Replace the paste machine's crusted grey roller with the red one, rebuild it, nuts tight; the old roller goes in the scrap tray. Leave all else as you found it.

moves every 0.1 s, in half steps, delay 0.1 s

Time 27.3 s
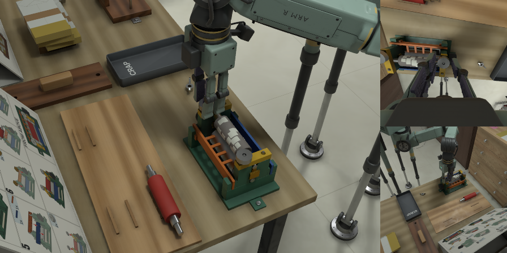C546 R510653417500600500464500593033e596615406

R500500500500502500500
R500500500500446500500
R500500500500408500500
R500500500500394500500
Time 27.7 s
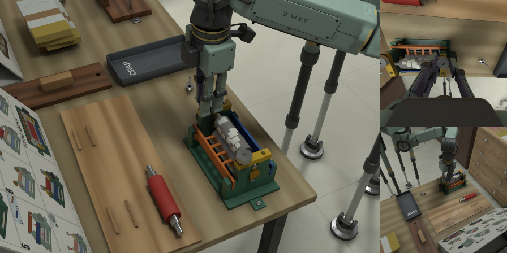C546 R510653417500600500438500578025e597613407

R502500499500390500500
R502500499499392498500
R502500499499390498500
R502500499500390500500e502486506
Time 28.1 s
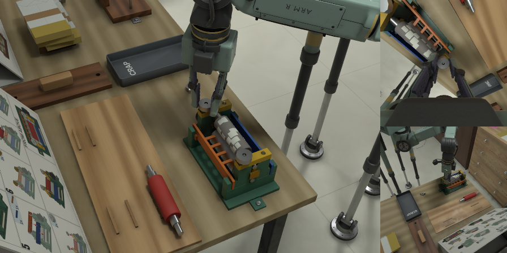C546 R509653417500600500400500507025e599606410

R502500499500392500500e501496502
R502500501500390500500e499504498
R502500501500390500500e500500500
R501500502500390500500e499504498
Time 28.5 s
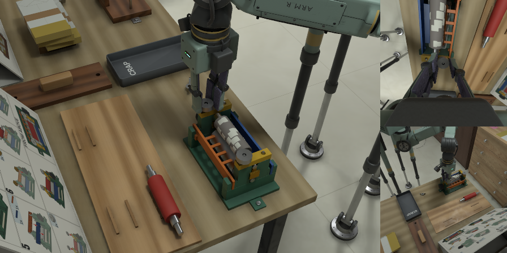C546 R510653417500600500427500432025e599605410

R501500502500390500500e500500500
R501500502500394500500e499504498
R501500502500392500500
R501500502500392500500e502500499
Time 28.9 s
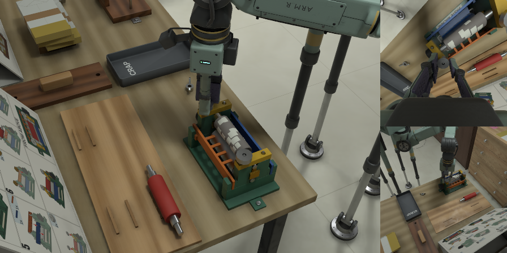C546 R510653416500600500501500400025e599605410

R501500502500392500500e502500499
R501500502500390500500e499506498
R501500502500388500500e501498502
R499500502500390500500e499506498
